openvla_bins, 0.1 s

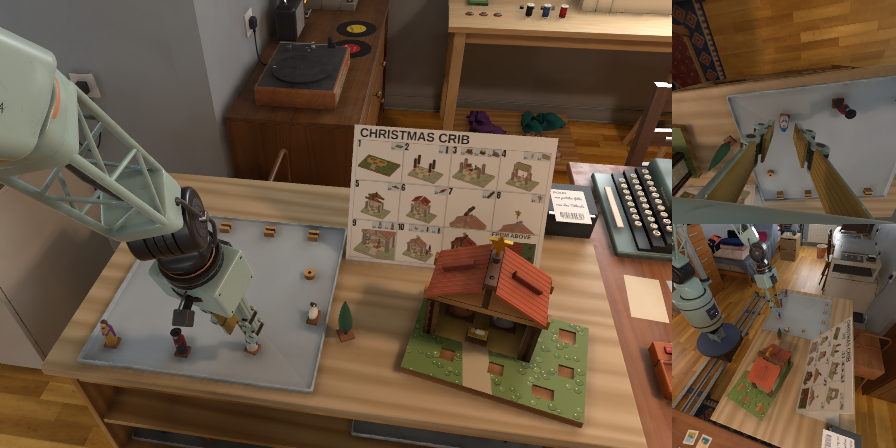R -172 183 975, 13 54 83, -91 -26 32, 39. Base. Camera 888, -2 -74 -67

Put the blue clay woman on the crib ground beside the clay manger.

129 132 134 128 127 127 57 128 128 128
